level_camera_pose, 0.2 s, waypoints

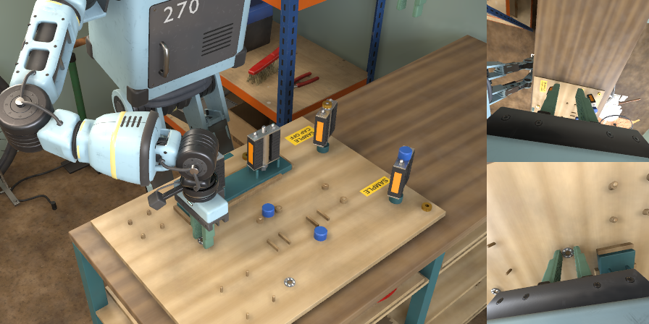R -81 894 853, 0 100 0, -63 0 78, 23. L 347 585 1220, 0 100 0, 62 0 -78, 32. Base. Camera 1762, 0 64 77, 100 0 0
R480724463500600500437500578023 L587646555500600500562500422032 B500500500

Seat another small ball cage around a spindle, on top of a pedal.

R480724463500600501437500578014
